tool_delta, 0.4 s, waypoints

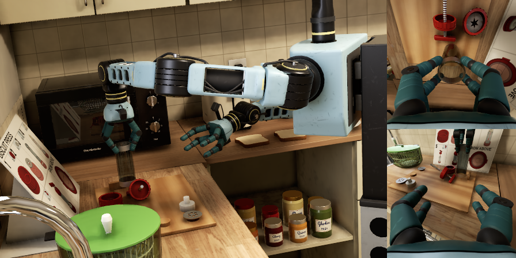R -39 481 1574, -79 26 -56, -58 0 82, 86, tips 19 -51 131, 19 51 131, -19 51 131, -19 -51 131. L -248 436 1487, 0 100 0, -95 0 -30, 30, tips 19 23 130, 19 -23 130, -19 -24 130, -19 24 131. Base. Camera 589, -3 26 96, 100 10 0

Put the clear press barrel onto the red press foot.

R500499500500500500501t500500500i500500500m500500500r500500500 L526520471500500414486t500491498i500516495m500515495r500481494 B500500500
